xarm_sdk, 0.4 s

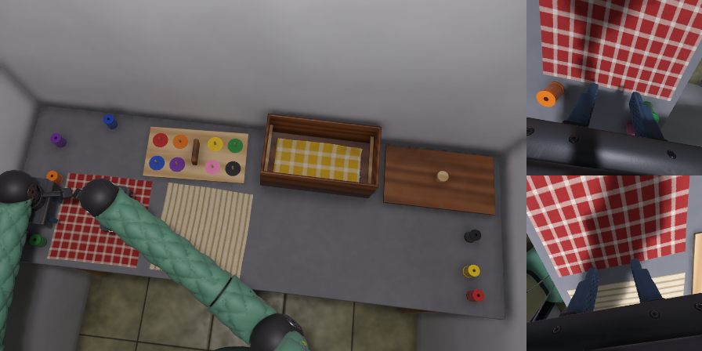R 632 250 80, 0 0 -100, 99 -12 0, 44. L 656 444 79, 1 0 -100, -99 12 -1, 44. Camera 363 -103 1288, 30 -1 -95, -2 -100 1
right.set_servo_cartesian([632.4, 249.5, 79.8, 179.8, 0.0, 83.3])
right.set_gripper_position(338)
left.set_servo_cartesian([655.7, 443.7, 79.4, -179.6, -0.1, -96.9])
left.set_gripper_position(338)

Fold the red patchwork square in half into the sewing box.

right.set_servo_cartesian([632.3, 248.3, 44.1, 179.8, 0.0, 83.3])
left.set_servo_cartesian([655.7, 443.6, 43.4, -179.7, 0.4, -96.4])
